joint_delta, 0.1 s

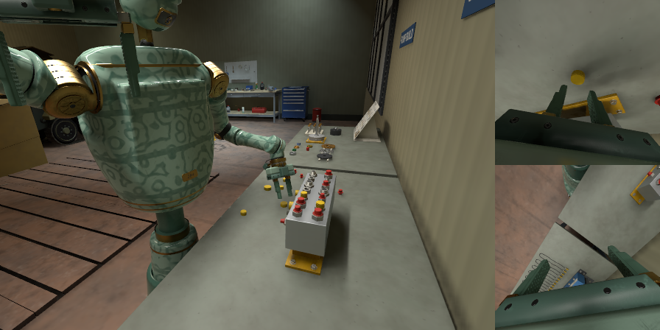R joints 142 59 -114 103 -110 131 -161, 382 -332 1383, 0 0 -100, 42 91 0, 110. L joints -32 32 15 117 69 -77 -9, 270 373 913, 36 -22 -91, 49 87 -1, 39. Torso joints 494. Base. Camera 732 -460 1395, -58 74 -34, 80 60 -4

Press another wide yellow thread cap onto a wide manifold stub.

L504484487471481527470500
